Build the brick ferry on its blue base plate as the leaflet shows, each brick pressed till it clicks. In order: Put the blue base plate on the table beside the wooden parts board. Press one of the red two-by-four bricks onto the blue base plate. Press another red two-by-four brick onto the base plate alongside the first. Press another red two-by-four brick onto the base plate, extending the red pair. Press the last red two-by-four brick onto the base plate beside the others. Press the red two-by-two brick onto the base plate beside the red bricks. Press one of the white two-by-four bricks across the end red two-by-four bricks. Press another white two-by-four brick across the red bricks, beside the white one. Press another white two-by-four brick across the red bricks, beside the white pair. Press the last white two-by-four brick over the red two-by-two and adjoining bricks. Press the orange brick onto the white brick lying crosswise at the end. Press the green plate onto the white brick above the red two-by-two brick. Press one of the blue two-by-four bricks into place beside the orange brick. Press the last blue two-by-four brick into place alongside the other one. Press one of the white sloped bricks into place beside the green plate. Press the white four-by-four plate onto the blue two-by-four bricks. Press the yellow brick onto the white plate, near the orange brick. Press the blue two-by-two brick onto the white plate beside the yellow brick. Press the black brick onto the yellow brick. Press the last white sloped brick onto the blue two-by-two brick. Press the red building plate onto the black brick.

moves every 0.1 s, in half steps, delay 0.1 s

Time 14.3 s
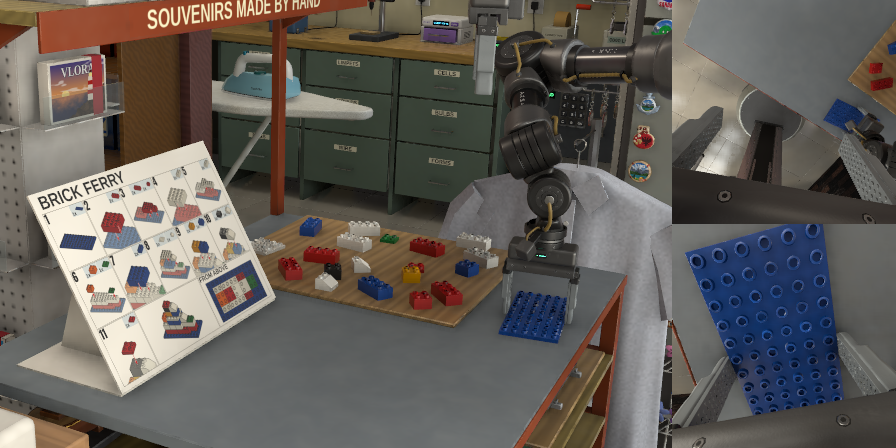C518 R591664635500600500406500533094e588565688 L549557565500600500512500599110e596473512

R489444512500512500500
R482456518500524500500
R479472521500534500500
R478484523500538500500
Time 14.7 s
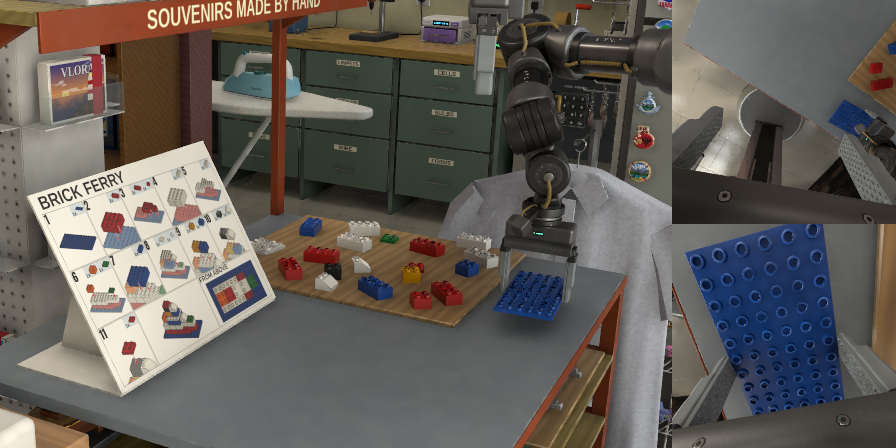C518 R589654637499600500410500544094e591557692 L549557565500600500512500599110e596473513

R478490523500538500500
R480494523500538500500
R481494520500538500500e509484510
R482496518500538500500e509488508
